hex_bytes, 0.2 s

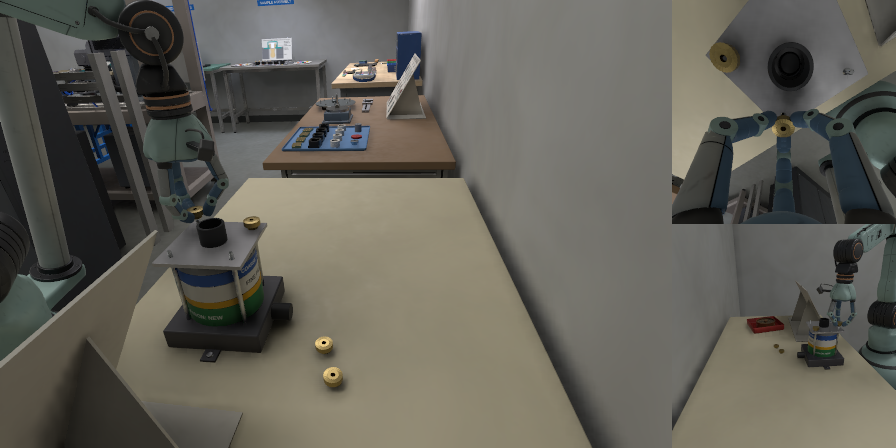R -237 251 539, 0 100 0, -97 0 -24, 19, tips 0 -18 145, 14 9 145, -16 9 145. Base. Camera 431, -2 47 88, 100 5 0

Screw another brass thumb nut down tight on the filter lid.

8097FC832800800800F93800800800800800800800800800800800800
